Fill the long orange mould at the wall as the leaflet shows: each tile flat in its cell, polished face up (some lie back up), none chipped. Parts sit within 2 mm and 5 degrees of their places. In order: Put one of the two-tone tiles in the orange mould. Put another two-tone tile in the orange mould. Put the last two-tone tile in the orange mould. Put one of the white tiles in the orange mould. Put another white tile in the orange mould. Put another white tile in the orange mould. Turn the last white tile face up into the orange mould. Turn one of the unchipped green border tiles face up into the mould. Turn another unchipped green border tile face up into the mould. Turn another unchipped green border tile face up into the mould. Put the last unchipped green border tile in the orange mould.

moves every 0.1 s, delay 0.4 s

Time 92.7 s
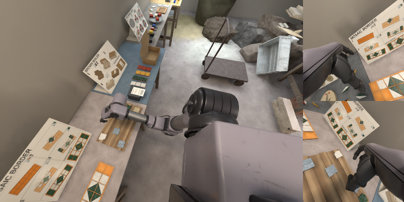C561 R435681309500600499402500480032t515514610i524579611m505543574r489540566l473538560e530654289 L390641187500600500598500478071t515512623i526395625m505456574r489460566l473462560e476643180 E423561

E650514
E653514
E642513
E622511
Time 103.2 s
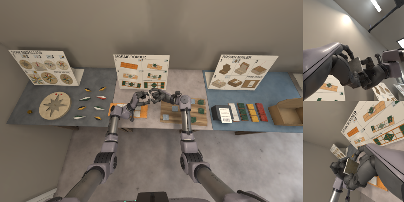C568 R500660317404500471474539588027t515517609i523573610m505545563r488543556l472540551e551651226 L500660317596501529510593464025t515481609i523425610m505456569r489459561l473462556e447650226 E498568

R500502500
Rt500498500i500501500 L500501500m500499498r500499498l500499498
R500501500t500498500i500501500 L500502500
R502501500t500496501i500503500 L498502499500499500500
R513501504i500504500 L488501496m500499499r500499500l500499499
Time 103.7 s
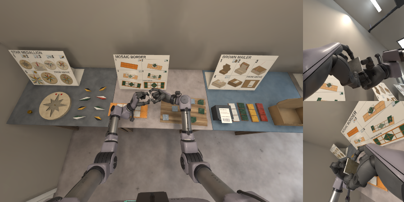C568 R500661317404500471474539588027t515517609i523574610m505545563r488543556l472540551e552651226 L500660318596500529510593464025t515481609i523425610m505456565r488458557l473462553e447650226 E498568

R526502507501500498500t500498501i500504501m500499504r500499503l500499503 L476502492499499501500
R536506509502500493500m500499506r500498506l500498505 L470505492495497505500
R540511509503500487500t500501500i500501501r500498507l501498506 L469510493491495509500
R538513507504501484500t501501500m500500506r500499506 L473513494490493511500
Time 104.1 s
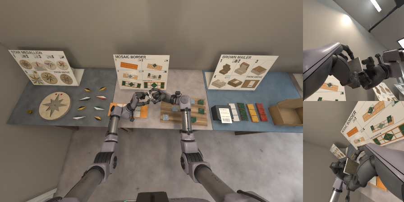C568 R501661317404500471473539588031t515514609i524576610m505545563r488543556l472540551e552651226 L499661317595500530511593464026t515481609i523425610m505455563r488457556l473461552e447650226 E498568

R535514505505501482500m500500505l500500503 L478514495489492511500
R533515504505501482500m500499505r500500502l500500502 L481514496488492511500
R532515505504501482500 L481514497488492512500
R532515505504501482500r500500501 L481513498489492512500
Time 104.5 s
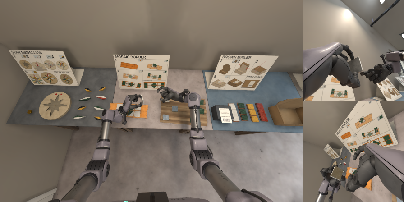C568 R517665321405514472479539590033t515514610i524579611m505544568r489540563l473538557e563650229 L486664314593513534504590456026t515481609i523425610m505455563r488457556l472460551e439652217 E498568

R532514505505501482500 L481513498489492512500
R532515504505501482500 L482514497488492512500
R531515504504501481500 L482514497488492512500
R531516504504501481500 L481514498489492512500
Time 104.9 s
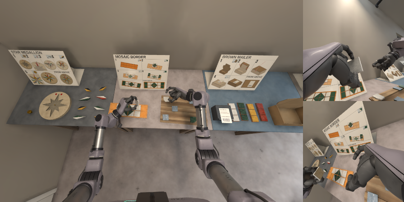C568 R532673323412541475491537593032t516514610i524579611m505543574r489540565l473538559e570649230 L477671313584535540495580441026t514481609i523425610m505455563r488457556l472460551e433652205 E498568

R531515505505501482500 L482514498489492512500
R531516505505501482500 L482514498488492512500
R531516504504501482500 L483514498488492512500
R530516504504501482500 L482515498488492513500
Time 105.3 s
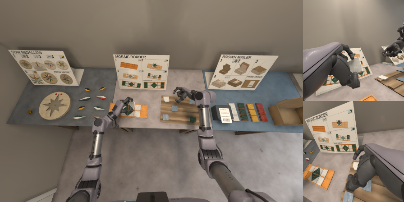C568 R546680325427565480502531595032t516514610i524579611m505543574r489540566l473538559e573649230 L468678312572557541489567427026t514481609i523425610m505455563r488457556l472460551e431652197 E498568

R530517504505501481500 L482516498488492513500
R531517504505501481500 L482516499488492513500
R530517505505501481500 L483515499488492513500
R530517505505501481500 L483516499488492513500
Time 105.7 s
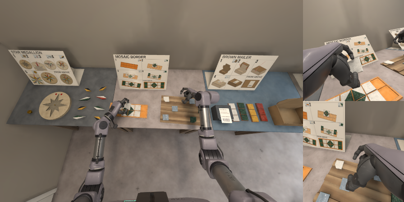C568 R561688327447583486510523597032t516514610i524579611m505543574r489540566l473538559e574649230 L459685311555575537488551415026t514481609i523425610m505455563r488457556l472460551e436653193 E498568

R530518504505501481500 L482517499488492513500
R530519504505501482500 L483517499488492512500
R528521504504501483500 L483516499487492512500
R519524503503501488500 L483516499487492513500
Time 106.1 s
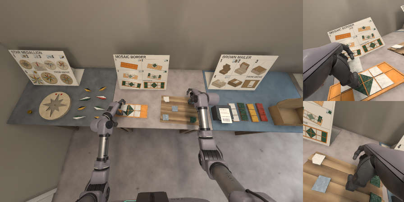C568 R576695330472596493516512598032t516514610i524579611m505543574r489540566l473538559e574649229 L451692310536589528491533406026t514481609i523425610m505455563r488457556l472460551e442653194 E498568

R508524502502500494500 L483518499488493513500t503489497i499510497l500499500
R501516500 L485524499489494511500
R499506500 L488530499490494509500
L493532499494496506500
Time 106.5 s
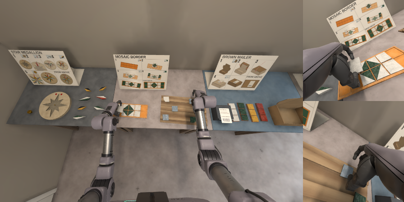C568 R590704331497600499519502598032t516514610i524579611m505543574r489540566l473538559e573649229 L442699309517597515498515401026t514481609i523425610m505455563r488457556l472460551e447654198 E498568

R500500500 L498527500498499503500
R500500500 L500517499
hold
hold
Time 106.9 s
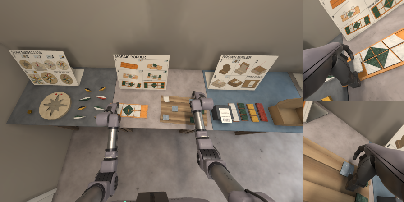C568 R591710332500600500519500598032t516514610i524579611m505543574r489540566l473538559e572649229 L435710308502600501507501400026t515481609i523425610m505455563r488457556l472459551e450654204 E498568

hold
hold
hold
hold
L498504500
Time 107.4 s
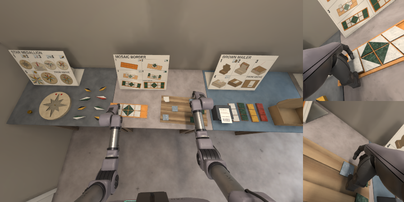C568 R591710332500600500519500598032t516514610i524579611m505543574r489540566l473538559e572649229 L434716308500600500507500400026t515481609i523425610m505455563r488457556l472459551e450654206 E498568

L497508500
L498509500
L499507500
L500504500
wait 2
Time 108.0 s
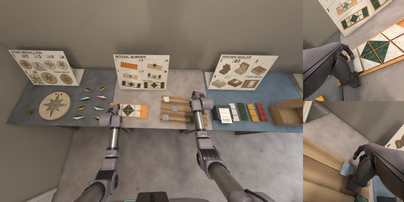C568 R591710332500600500519500598032t516514610i524579611m505543574r489540566l473538559e572649229 L434718308500600500507500400026t515481609i523425610m505455563r488457556l472459551e450654206 E498568

R500510500 L500500500t501494499i500506499
R499520500 L500499500t500501500i500501500
R499520500 Li500499500
R500514499 L500498500
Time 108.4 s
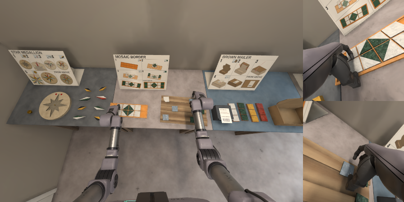C568 R591710332500600500519500598032t516514610i524579611m505543574r489540566l473538559e572649229 L434720308500600500507500400026t515481609i523425610m505455563r488457556l472459551e450654206 E498568

R500507499 L500497500t500502500i500498500
R500502500 L500498500t500504501i500496501m500501505r500502504l500502503
L500499500i500497501m500501506r500501505l500501504
Lm500500506r500501505l500501504
